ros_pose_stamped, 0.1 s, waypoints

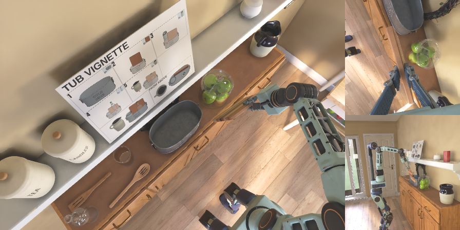R 423 -290 309, 35 -5 -94, 93 -13 35, 14. Base. Camera 383 212 1154, 26 -25 -93, -70 -72 0
pose: {position: {x: 0.4227, y: -0.2902, z: 0.3087}, orientation: {x: 0.741, y: 0.647, z: 0.119, w: 0.135}}
gripper: {position: 0.0144}
base: {forward: 0.0000, left: 0.0000, turn_left: 0.000}

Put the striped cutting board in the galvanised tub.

pose: {position: {x: 0.4555, y: -0.2210, z: 0.3340}, orientation: {x: 0.738, y: 0.647, z: 0.128, w: 0.142}}
gripper: {position: 0.0000}
